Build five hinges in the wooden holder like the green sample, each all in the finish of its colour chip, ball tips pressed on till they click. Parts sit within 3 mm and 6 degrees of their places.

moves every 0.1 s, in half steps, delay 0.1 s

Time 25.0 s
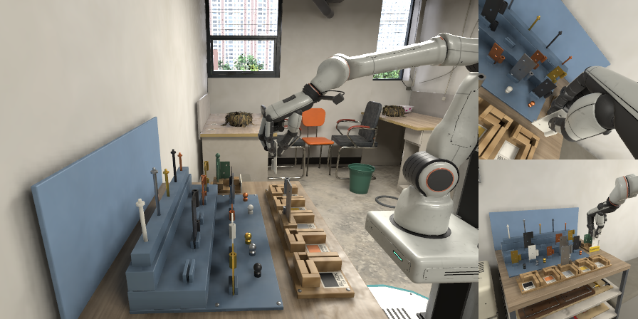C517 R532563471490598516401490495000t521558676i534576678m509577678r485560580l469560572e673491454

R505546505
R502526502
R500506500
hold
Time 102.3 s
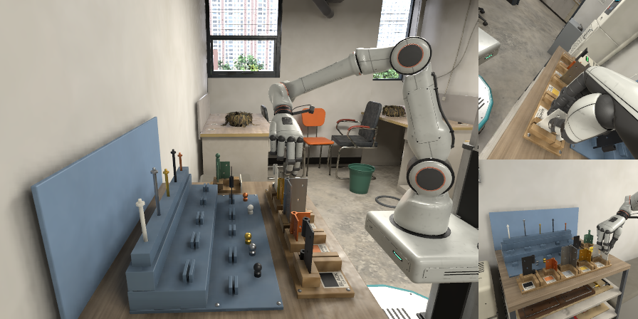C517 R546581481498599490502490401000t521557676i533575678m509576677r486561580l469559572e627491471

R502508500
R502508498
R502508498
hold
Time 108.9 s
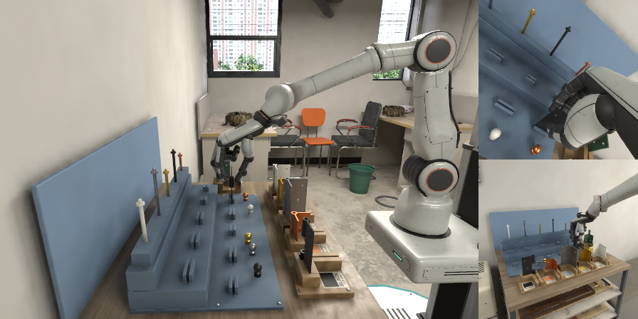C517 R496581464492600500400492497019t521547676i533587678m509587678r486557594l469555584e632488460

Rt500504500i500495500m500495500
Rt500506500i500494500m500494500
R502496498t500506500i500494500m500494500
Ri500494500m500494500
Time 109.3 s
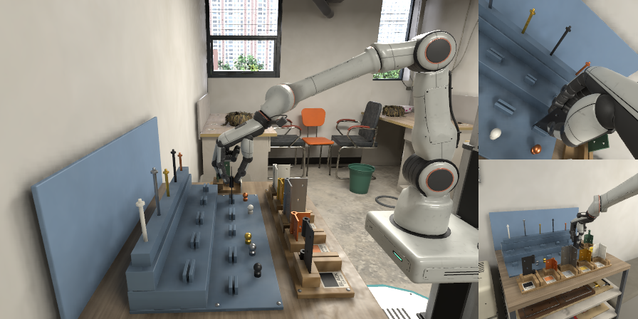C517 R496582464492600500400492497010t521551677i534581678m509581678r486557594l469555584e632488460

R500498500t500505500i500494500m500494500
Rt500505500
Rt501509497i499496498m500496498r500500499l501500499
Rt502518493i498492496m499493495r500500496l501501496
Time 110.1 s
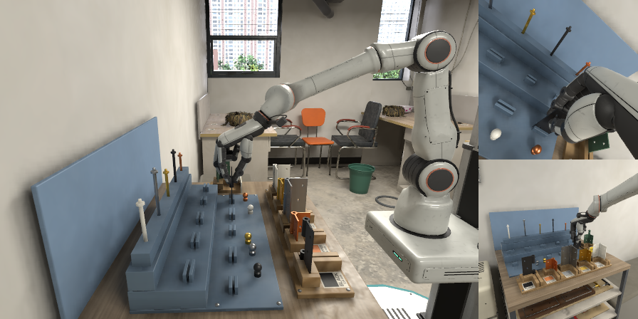C517 R496582464492600500400492497000t521557676i534575678m509575678r486557590l470556580e632488460

R502486500r500501496l500501497
R502466500r500501496l500501497
R505450497500496500500
R518446475500482500500r499501496l500501497
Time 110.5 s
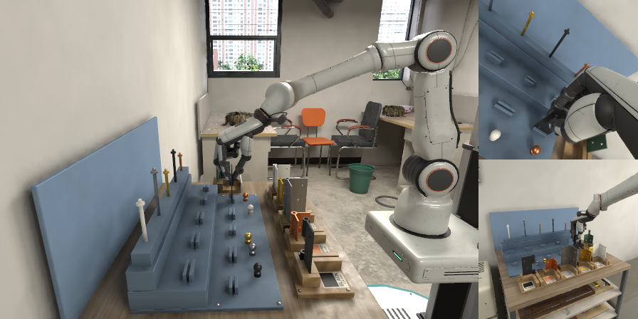C517 R496579464492600500400492497000t521557676i533575678m509575678r486558585l470558576e633488460

R533458452500470500500
R543468436500464500500
R545476432500464500500r500502498l500501499
R546478428498464500500
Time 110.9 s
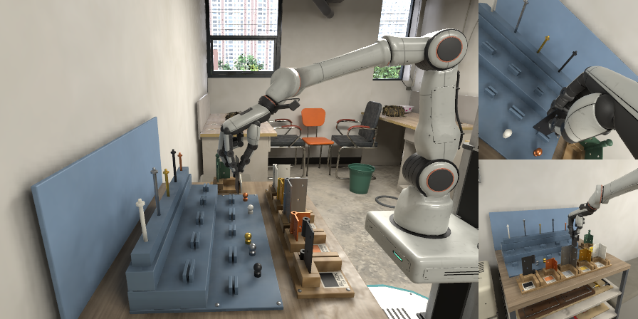C517 R502569455491600499403491478000t521557676i533575678m509575678r486558581l469559573e639487459

R548480429498464500500
R549480427498462498500
R547480426497462497500
R546480428497464497500
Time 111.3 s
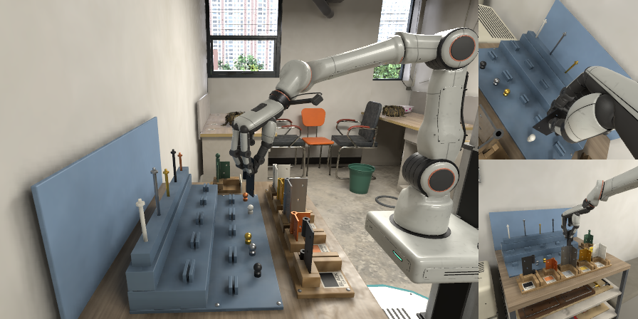C517 R510566441491600497411490456000t521557676i533575678m509575678r486560580l469559573e646487458

R546480430498464498500
R546478428498462498500
R547480426497462497500
R546480428496464499500
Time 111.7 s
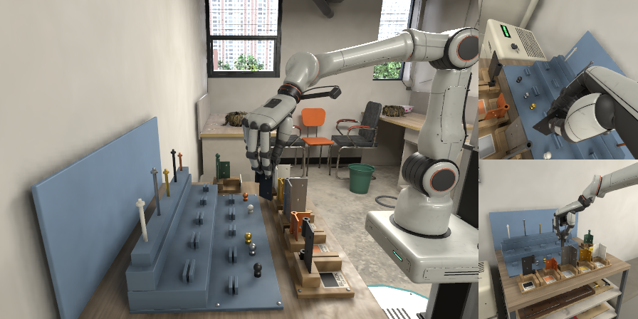C517 R521561424493600495429491431000t521557676i533575678m509575678r486560580l469559573e649487458

R546480430498464500500
R546478430498464498500
R546480430498464498500
R544480428497464497500
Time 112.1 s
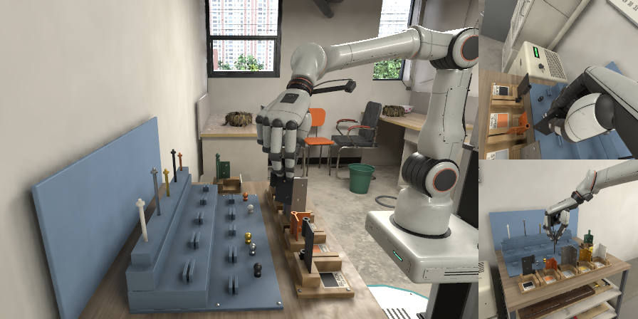C517 R531556408494600493450491414000t521557676i533575678m509575678r486560580l469559573e649487458

R547480426497462497500
R546482428498462498500
R546488430498464498500
R540512437498464498500
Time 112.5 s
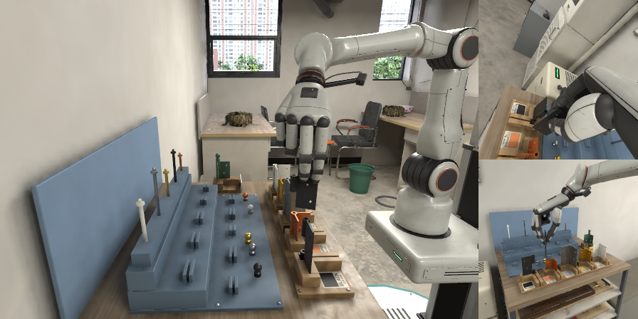C517 R541553392497600491475491404000t521557676i533575678m509575678r486560580l469559573e647487457

R534538448498464498500
R519558469497472497500
R508566490496482499500
R502560500498492500500
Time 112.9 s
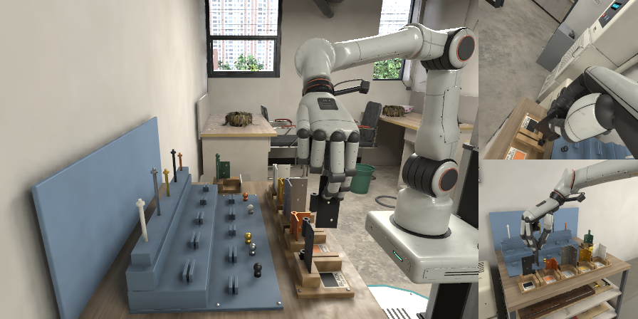C517 R548557382499600491498491400000t521557676i533575678m509575678r486560580l469559573e641487455

R502548502
R500530502
R497516503
Rt499522492i497487495r499501499
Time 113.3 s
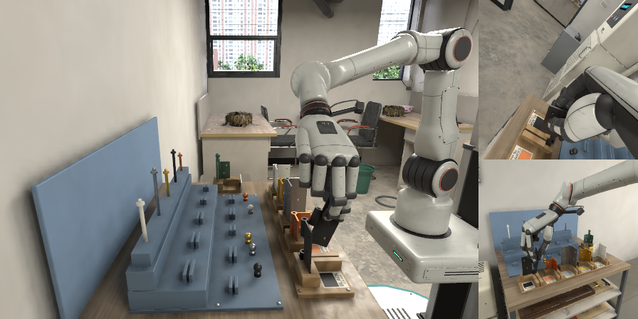C517 R549569381500600490503490401000t524557676i534575678m510575678r486560580l469559573e638488454

hold
R500500502
R505502503501500494500
R511504505503500488500
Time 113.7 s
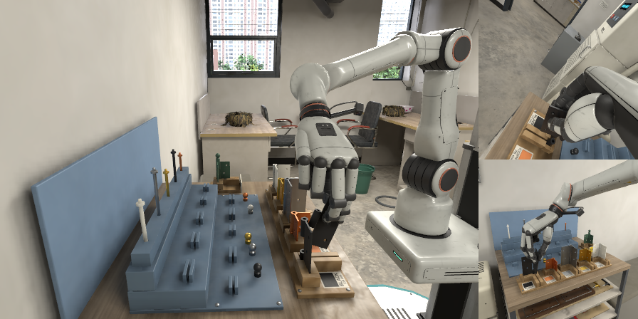C517 R549569381500599490503490401000t523557676i534575678m510575678r485561580l469560573e638488454

R510506502503500484500
R506506501504500480500
R502506502504500482500
R502504502503500488500
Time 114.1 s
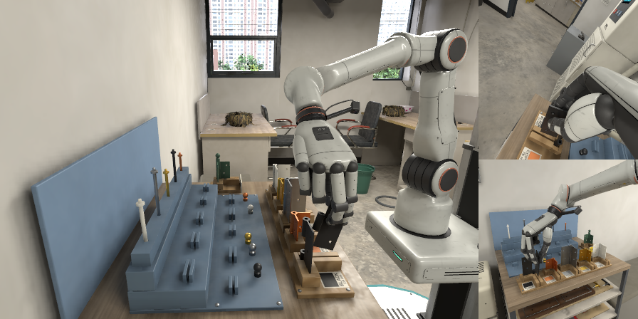C517 R551571381511599492502492400000t523557676i534575678m510575678r485561579l469560573e633488453

R502500502
R502498502500500498500
Rt498522492i497488495
hold
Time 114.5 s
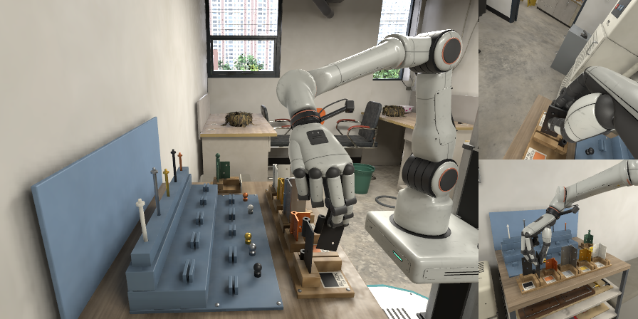C517 R551572381517598494502493400000t523557676i534575678m510575678r485561579l469560573e630489452

hold
hold
hold
R502496502
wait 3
R502500502
R502502502498500500500
R502504502
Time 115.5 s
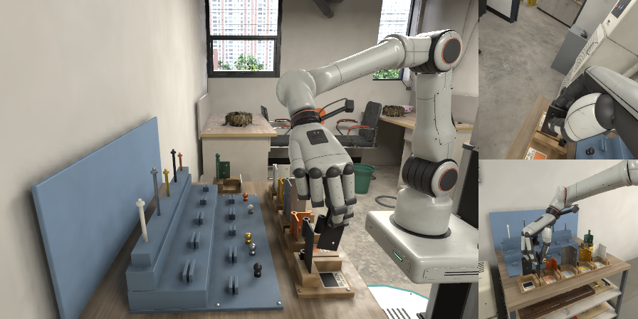C517 R551572381517598494502493400000t523557676i533575678m509575678r485561579l469560573e630489452

R502504500498500498500t497522491m498489495
R502506500
R502506502
R502506502
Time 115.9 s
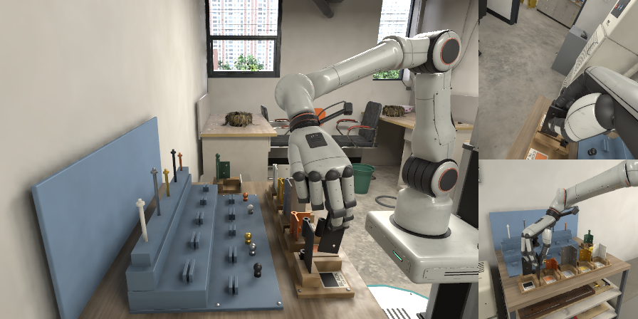C517 R552574381518598493502492400000t522557676i533575678m508576678r485561579l469560573e629489451

R502508502
R502510500
R502510502
R502508502
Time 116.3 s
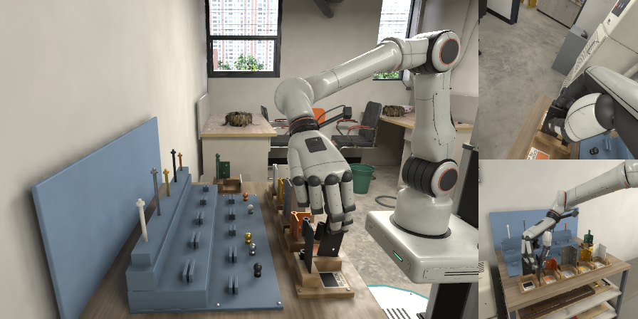C517 R552576381518598493502492400000t522557676i533575678m508575678r485561579l469560573e629489451

R502508502
R502508502
R502508502
R502508502t497521492i498488495
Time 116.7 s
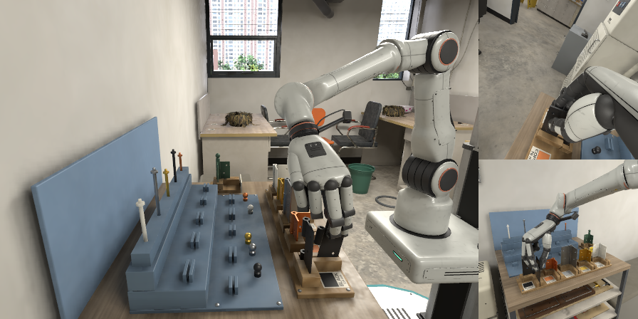C517 R552578381518598493502492400000t522557676i533575678m508575678r485561579l469560573e628490451

R502510500
R502510500
R502508502
R502506502
